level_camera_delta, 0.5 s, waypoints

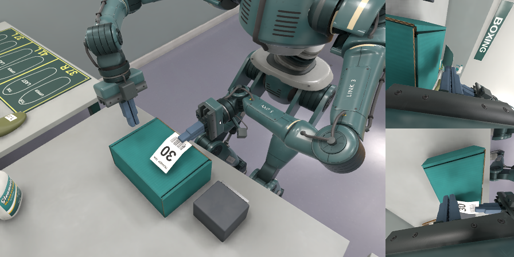R -154 479 503, 17 97 -19, 73 0 68, 2. L -24 523 480, -78 15 -61, -12 -99 -10, 0. Base. Camera 666, 0 71 70, 100 0 0

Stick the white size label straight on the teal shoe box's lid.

R532560454500501501504 L466536524501501499499 B500500499
